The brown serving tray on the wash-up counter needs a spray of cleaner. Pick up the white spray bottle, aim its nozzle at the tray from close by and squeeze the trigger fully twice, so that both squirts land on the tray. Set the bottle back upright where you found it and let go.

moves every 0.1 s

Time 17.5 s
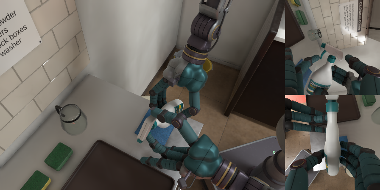C553 R528689369473590465421500562050t500460731i537538734m500539734r463539734e588510432 L512669341421500561513402517106t500567732i537342712m500433734r463337708e613579230

L515497489i500494494m500493500
L518497486i500494494m500498500r500499499
L522498483i500496496
R500496501 L525496481
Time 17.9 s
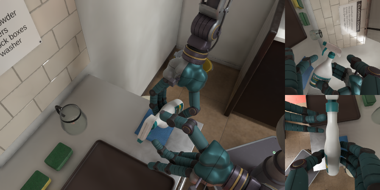C553 R528689369473590465421500562050t500460731i537538734m500539734r463539734e588510432 L520669336421500561513402517117t500574731i537344714m500428734r463336707e618577226

R493496506497501503500e498509514 L527494480499501502500i500496496e513491488
R483496513494502506500e498516528 L527492480497501503500i500491492
R471496523491504510500e499523541 L526490481494502504500
R462497529488505512500e499529549 L524487482492502505500
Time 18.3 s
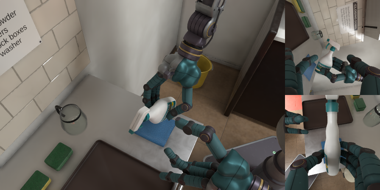C553 R518688375464584460424498565050t500460731i537538734m500538734r463539734e588514440 L530666327421502562516404523117t500574731i537341711m500428734r463336707e624571221

R458497533486505514500e499538554 L521485484490503506500
R456497534485505515500e500542555 L519485486490503507500i500494494
R455497534485506515500e500546551 L517485488490503506500
R454497533486506515500e499548544 L516485488491502506500
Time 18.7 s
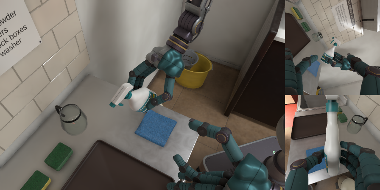C553 R499688387447567448428497570050t500460731i537538734m500538734r463539734e588529460 L538661322423506563523410536117t500574731i537340710m500428734r463336707e629560218

R455497532486506515500e498550538 L514484489491502506500
R456497532486506515500e497552532 L513486490491503507500i500494494
R457499531486506515500e496556528 L512485490490503507500
R457501530487506515500e495559523 L512485491490503506500
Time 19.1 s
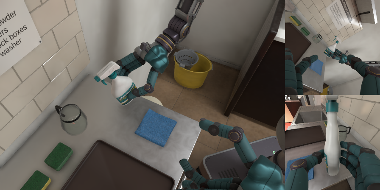C553 R480689400433545441433498574050t500460731i537538734m500538734r463539734e587549474 L543656318424508564532418548117t500574731i537340710m500428734r463336707e634550218

R459505528487507515500 L512485491491502506500
R463509526487507514500 L513485490491502506500
R472519519489507513500 L513486490491502506500
R481526512491506511500 L512486490491503506500
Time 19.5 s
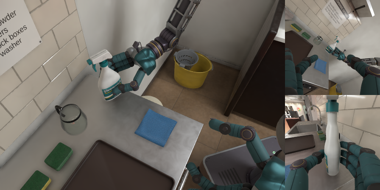C553 R465695410424523439438500578050t500460731i537538734m500538734r463539734e585574480 L547651314424512564538428558117t500574731i537340710m500428734r463336707e639540219

R492526505494505507500 L511488492492503505500
R498518501 L509489493493502504500
R502509499 L508490495495501504500
R502504499 L507492496496501503500
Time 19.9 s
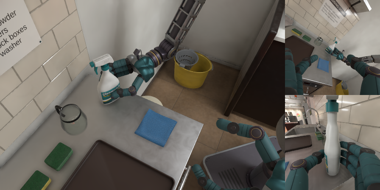C553 R464703411421517441440501580050t500460731i537538734m500538734r463539734e584590480 L551647312425514564543437564117t500574731i537340710m500428734r463336707e643532220

R502501499501502500500i500486496m500485496 L504495496
R501498499 L502497498
hold
hold
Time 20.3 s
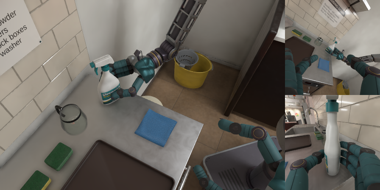C553 R464703411420517442441500581050t500460731i537538734m500538734r463539734e584591480 L551647312425514565544438565117t500574731i537340710m500428734r463336707e644531221

R501499499t500513496i500493498m500493498r500493498
Rt500501500i500499500m500500501r500499500
Rt500499500i500501500m500501500r500501500
Rt500499500i500502500m500502500r500502500
Rt500499500i500502500m500502500r500502500
Rt500498500i500503500m500503500r500503500
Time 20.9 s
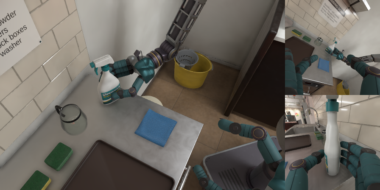C553 R464704411420517442441500581056t500457732i537540734m500541735r463542734e584591480 L551647312425514565544438565117t500574731i537340710m500428734r463336707e644531220

Rt500491500i500508500m500508500r500508500
Rt500489500i500509500m500508500
Rt500492500
hold
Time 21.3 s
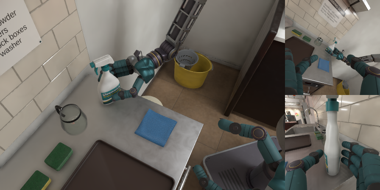C553 R464704411420517442441500581073t500448732i537550734m500549735r463549735e584591480 L551647312425514565544438565117t500574731i537340710m500428734r463336707e644531220

Rt500499500r500501500
hold
R505497502t500495500i500506500m500506500r500506500
R512495507t500489500i500511500m500511500r500511500
R521493514t500484500i500516500m500516500r500516500
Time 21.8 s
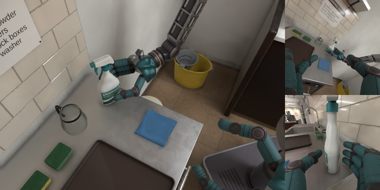C553 R466703413420518442441500581087t500441732i537557734m500557735r463557735e585590481 L551647312425514565544438565117t500574731i537340710m500428734r463336707e644531220

R529491519t500482500i500517500m500518500r500517500
R534490523t500481500i500518500m500518500r500518500
R537487525
R537482525
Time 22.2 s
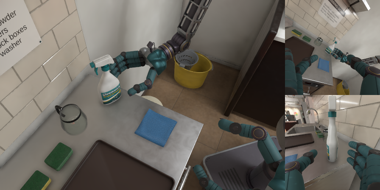C553 R480699422420518443442500582126t500422732i537576734m500576735r463576735e592583489 L551647312425514565544438565117t500574731i537340710m500428734r463336707e644531220

R536474525
R534467524
R532463522
R527464517
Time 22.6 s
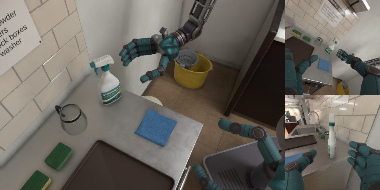C553 R493687432420519444443500582129t500420732i537577734m500577735r463577735e601569495 L551647312425514565544438564117t500574731i537340710m500428734r463336707e644531220

R521471513
R513481507
R506491503 L501499499
R501496500
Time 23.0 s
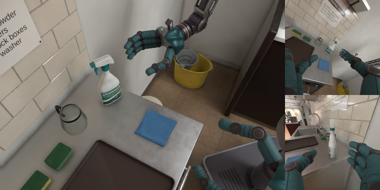C553 R498681435420518443442500581129t500420732i537577734m500577735r463577735e605561496 L551647312425514565544438565117t500574731i537340710m500428734r463336707e644531220

hold
hold
hold
hold
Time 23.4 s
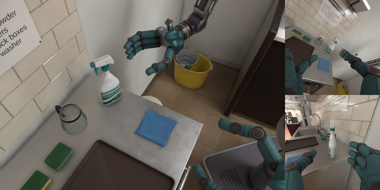C553 R498681435420518442441500581129t500420732i537577734m500577735r463577735e605562496 L551647312425514565544438565117t500574731i537340710m500428734r463336707e644531220

hold
hold
hold
hold
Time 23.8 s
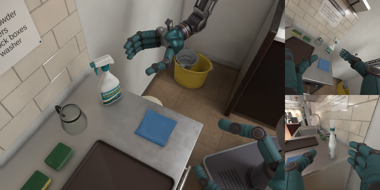C553 R498681435420517442441500581129t500420732i537577734m500577735r463577735e605562496 L551647312425514565544438565117t500574731i537340710m500428734r463336707e644531220

hold
hold
hold
hold
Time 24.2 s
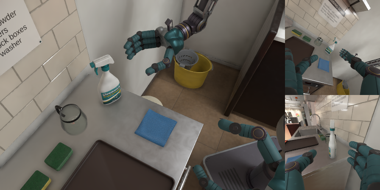C553 R498681435420517442441500581129t500420732i537577734m500577735r463577735e605562496 L551647312425514565544438565117t500574731i537340710m500428734r463336707e644531220

done
